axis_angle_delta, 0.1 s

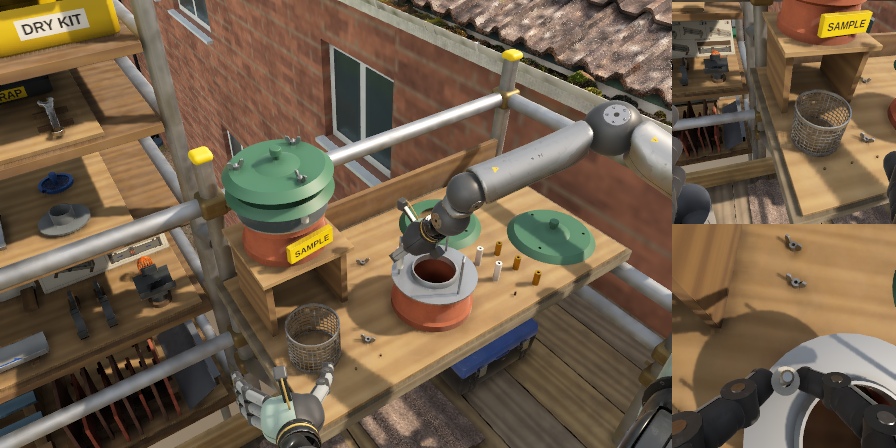R 714 -61 195, 58 -7 -81, -1 -100 8, 11, tips 0 -15 145, 23 89 140, 0 14 146, -23 89 140. L 560 403 304, 81 -43 -40, -47 -88 0, 126, tips 0 76 145, 23 -74 147, 0 -74 147, -23 -74 147. Base. Camera 107 667 1052, 59 -51 -63, -68 -74 -4

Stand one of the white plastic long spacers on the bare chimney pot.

right position: 0.0 -0.1 -2.0; rotation: 0.52 -0.78 0.34 0.1; gripper: 0.0; thumb: 0.0 1.0 -0.4; index: 0.0 0.0 0.0; middle: 0.0 -1.6 -0.7; ring: 0.0 0.0 0.0
left position: 0.0 0.0 0.0; rotation: -0.94 0.35 0.02 0.1
base: 0.0 0.0 0.0
